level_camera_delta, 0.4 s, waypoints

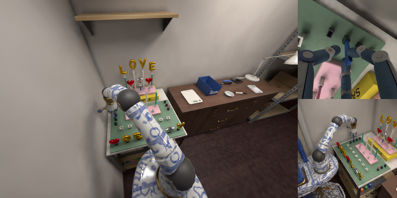R -304 690 510, -12 99 4, -23 -7 97, 15, tips 0 -23 146, 11 3 143, -11 3 142. Base. Head -14 45. Camera 814, 0 71 71, 100 0 0

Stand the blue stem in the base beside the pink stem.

R546462486500500500486t500500500i486497492m515497492 B500500500
